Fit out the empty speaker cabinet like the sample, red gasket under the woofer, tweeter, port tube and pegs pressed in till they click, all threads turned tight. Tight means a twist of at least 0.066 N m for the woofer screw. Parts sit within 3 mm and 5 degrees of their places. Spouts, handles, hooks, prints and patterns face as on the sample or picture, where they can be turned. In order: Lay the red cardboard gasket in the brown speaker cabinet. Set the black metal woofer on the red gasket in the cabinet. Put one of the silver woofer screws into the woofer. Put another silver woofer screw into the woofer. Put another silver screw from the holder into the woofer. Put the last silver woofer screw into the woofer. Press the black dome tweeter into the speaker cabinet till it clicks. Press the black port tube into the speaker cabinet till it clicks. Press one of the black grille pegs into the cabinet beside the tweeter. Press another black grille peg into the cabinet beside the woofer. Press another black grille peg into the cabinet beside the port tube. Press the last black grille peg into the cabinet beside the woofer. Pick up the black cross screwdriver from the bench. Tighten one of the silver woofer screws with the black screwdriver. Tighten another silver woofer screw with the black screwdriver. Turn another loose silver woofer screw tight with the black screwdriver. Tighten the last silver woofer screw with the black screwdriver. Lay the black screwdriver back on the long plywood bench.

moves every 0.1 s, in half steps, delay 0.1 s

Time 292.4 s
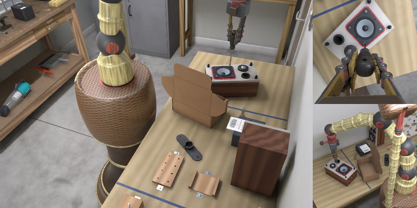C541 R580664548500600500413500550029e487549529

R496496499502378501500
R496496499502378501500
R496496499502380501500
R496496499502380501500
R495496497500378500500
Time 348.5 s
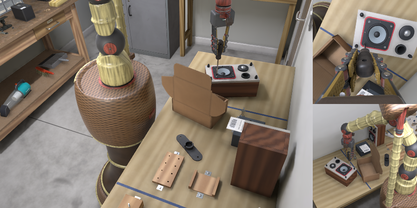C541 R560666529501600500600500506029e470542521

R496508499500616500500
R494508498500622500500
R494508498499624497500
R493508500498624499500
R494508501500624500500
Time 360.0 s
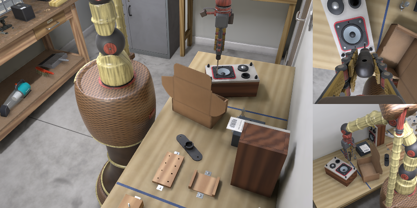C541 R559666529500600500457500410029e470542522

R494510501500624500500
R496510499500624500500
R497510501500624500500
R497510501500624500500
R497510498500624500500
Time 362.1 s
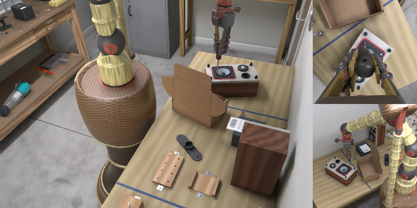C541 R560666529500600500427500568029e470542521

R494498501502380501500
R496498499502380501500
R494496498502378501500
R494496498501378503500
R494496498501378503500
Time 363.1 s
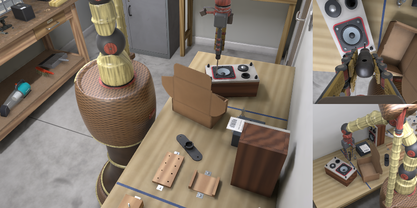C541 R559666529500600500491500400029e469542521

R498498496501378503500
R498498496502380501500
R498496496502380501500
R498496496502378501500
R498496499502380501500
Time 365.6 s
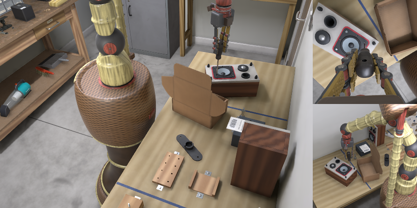C541 R560666530499600500406499466029e472543522

R494514498498624499500
R494514498498624499500
R495514497500624500500
R495514497500622500500
R495514497500612500500
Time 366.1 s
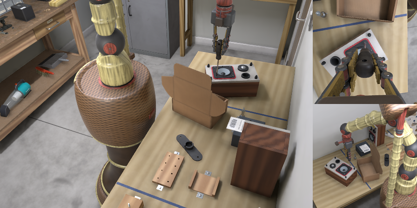C541 R561666529499600500429500570029e472543522

R494514498498596499500
R494514498500558500500
R494514498500522500500
hold
hold
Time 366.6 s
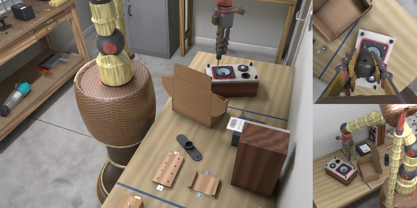C541 R561666529500600500476500597029e472543522

R494504498
R493496500500496500500
R493494500502464501500
R493494500502428501500
R493494500502402501500
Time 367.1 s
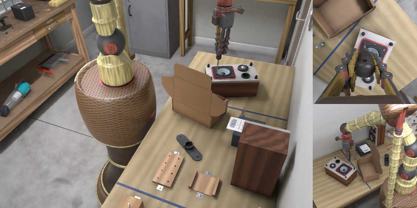C541 R561666529499600500451500587029e471543521

R493494500502386501500
R494496501502380501500
R494496501502380501500
R494498501502378501500
R494498498502378501500
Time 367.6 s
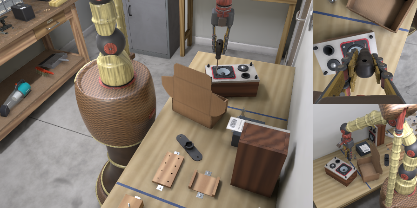C541 R560666530499600500400499498029e470542522

R494498498502378501500
R495498497502380501500
R495498497502380501500
R495498497503378499500
R495498497501378498500
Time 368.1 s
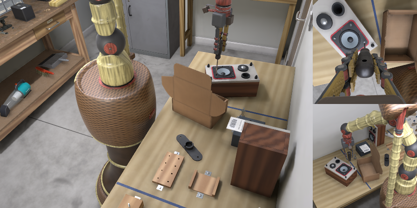C541 R559666529499600500459500409029e470542521

R498498496500378500500
R498496496500378500500
R498496496502380501500
R498496496502380501500
R499496497500378500500
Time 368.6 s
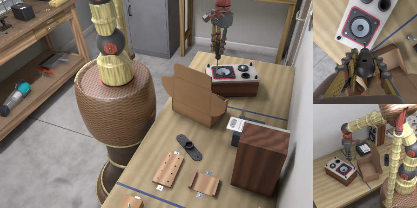C541 R559666529500600500564500423029e470542521

R499496497500378500500
R499496497500380500500
R501496498502392501500
R501498498503408499500
R498506499501444498500
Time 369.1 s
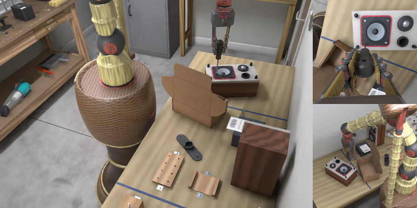C541 R560666528500600500599500514029e470542521

R496512499500486500500
R496512499500536500500
R496514499500574500500
R493514500500602500500
R493514500499616497500
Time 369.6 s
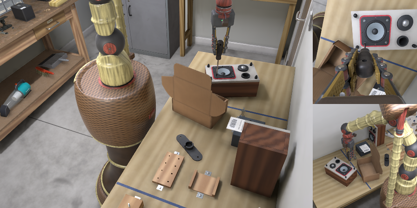C541 R560666528500600500597500477029e471543521

R493514500499622497500
R493514500499624497500
R494514501500624500500
R494514501500624500500
R494514501498624499500
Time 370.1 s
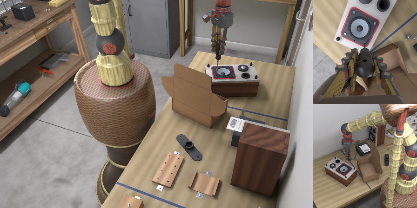C541 R560666529500600500523500403029e471543521

R493514503498624499500
R493514503499624497500
R494514501501624498500
R496514499501624498500
R497514501501624498500
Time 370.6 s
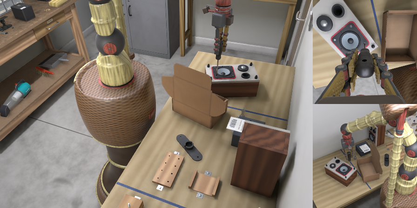C541 R560666529500600499422500438029e471543522

R497514501500624500500
R497514501500624500500
R496514499499624497500
R496514499499624497500
R495514497499624497500
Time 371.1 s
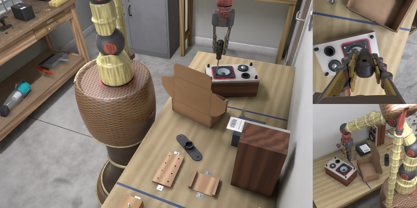C541 R561666529500600500410500543029e472543522

R495514497501622498500
R495514497501612498500
R495514497500594500500
R494514498500556500500
R493514500500522500500
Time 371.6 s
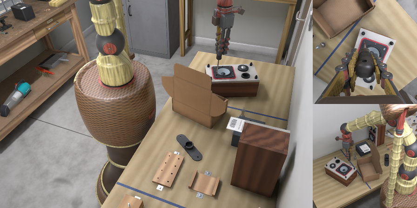C541 R561666529500600500474500597029e472543521

hold
hold
R494504498
R494496498502496501500
R493494500502464501500
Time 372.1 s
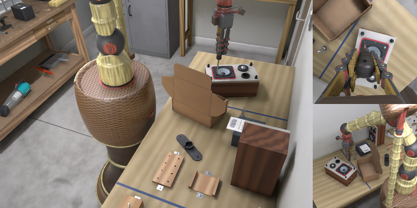C541 R561666529500600500475500597029e471543521

R492494502500428500500
R491494503500402500500
R493496503502386501500
R494498501501380503500
R494498501502378501500
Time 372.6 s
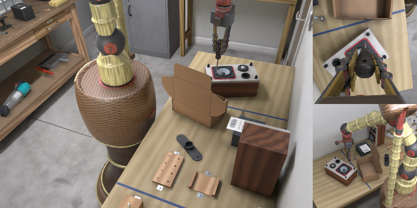C541 R560666530500600500409500541029e471543522

R493498500500378500500
R493498500500378500500
R491498499502380501500
R492498497502380501500
R493498496502378501500
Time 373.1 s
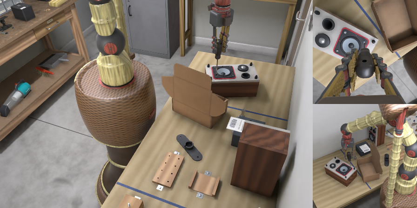C541 R559666530500600500423500436029e469542522

R495498497500378500500
R496498495500378500500
R496496495500378500500
R496496495500380500500
R498496496500380500500
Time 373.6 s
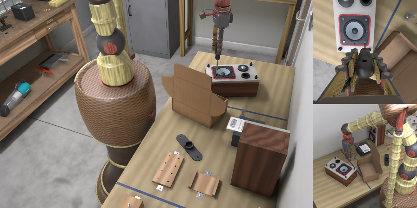C541 R558666529500600500524500403029e469542521

R499496494499378502500
R501496496501378503500
R501498496502378501500
R502496497503382499500
R499496497501392498500
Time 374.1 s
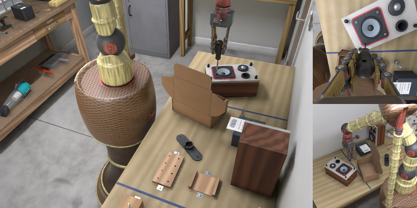C541 R559666528500600500598500479029e470542521

R500498500500408500500
R497506501500444500500
R497512501500488500500
R496512499500542500500
R494514498501586498500
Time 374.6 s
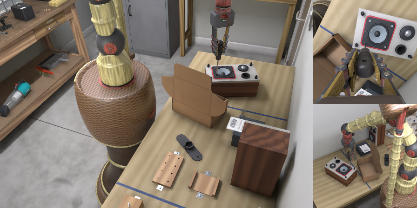C541 R560666528500600499599500510029e471542521

R493514500501610498500
R493514500501620498500
R493514500501624498500
R493514500500624500500
R493514503500624500500
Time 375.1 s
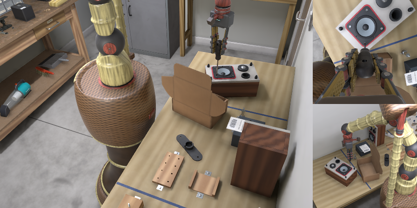C541 R559666529500600500558500418029e471542521

R493514503498624499500
R493514503498624499500
R494512501500624500500
R494512501501624498500
R496512502501624498500
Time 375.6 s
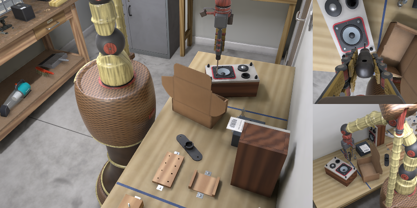C541 R559667529500600499451499413029e471543522

R496512502500618500500
R497512501500606500500
R497512501501566498500
R496512499501526498500
hold
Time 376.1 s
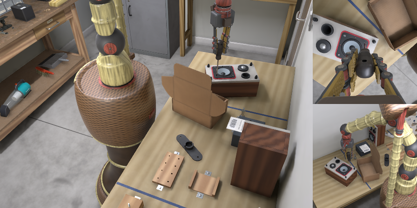C541 R560667530500600499406500467029e471543522

hold
R496510499500542500500
R497510498501586498500
R497510498501610498500
R497510498501616498500
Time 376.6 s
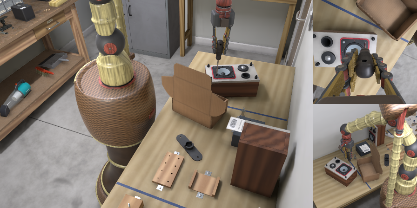C541 R560667530500600500401500516029e471543522

R497510498500614500500
R497510498500600500500
R494510498500562500500
R494510498501524498500
hold
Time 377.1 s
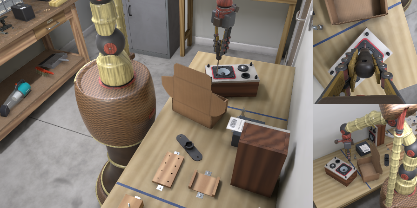C541 R561667529500600500434500575029e472543522

hold
R496512499500528500500
R497512498500554500500
R495512497500566500500
R495512497500562500500
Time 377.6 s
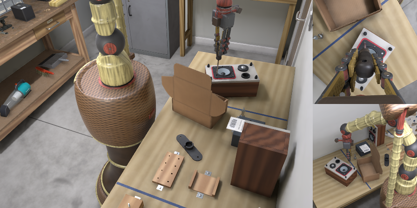C541 R561667529500600500459500591029e472543522

R494512498500540500500
R494512498500518500500
hold
hold
R494504498
R494496498501498498500
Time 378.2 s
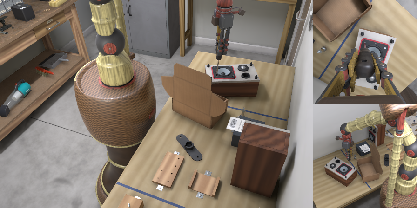C541 R561667529500600500476500597029e472543522

R493494500500476500500
R494494501502450501500
R494494501502418501500
R493496503502392501500
R493496503502380501500
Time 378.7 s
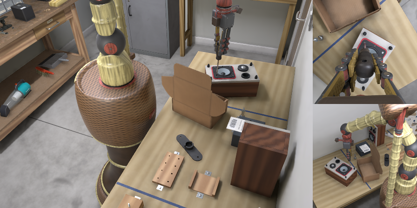C541 R560667529500600500435500576029e470543522

R493496503501378503500
R494496501502380504500
R493496500502380504500
R493496500502378504500
R491496499502378501500
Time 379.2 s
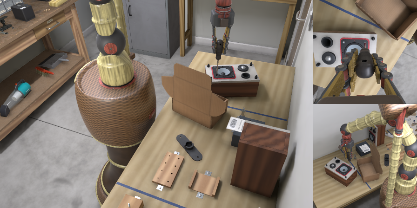C541 R560667530500600499403500475029e470542522

R492496497502378501500
R493498496501378503500
R496498495501380503500
R498498496501384503500
R497498498501404503500
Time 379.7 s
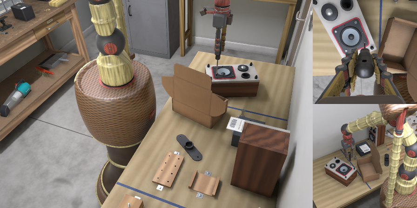C541 R559666529500600500480500402029e470542522

R497498498502430501500
R497506498502462501500
R496510499500494500500
R496512499500538500500
R497512501500580500500
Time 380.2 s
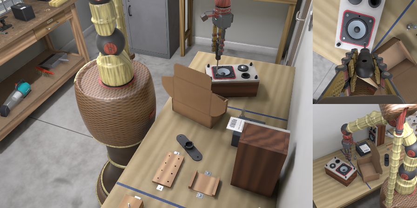C541 R559667529500600499519499402029e470542522

R497512501500606500500
R497512501500616500500
R497512501500614500500
R497512501500602500500
R496512499500564500500
